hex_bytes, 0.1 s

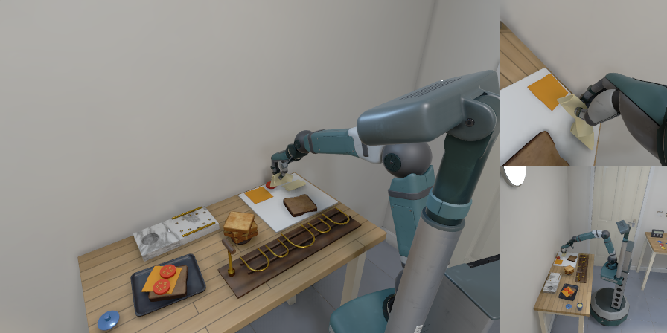R 89 626 993, 1 99 11, -57 -9 82, 1, tips 17 42 122, 21 58 124, 4 59 124. Camera 731, -2 50 86, 100 4 0

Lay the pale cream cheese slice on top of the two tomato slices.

92D8217D3804810771FE9800800800800800800800800800
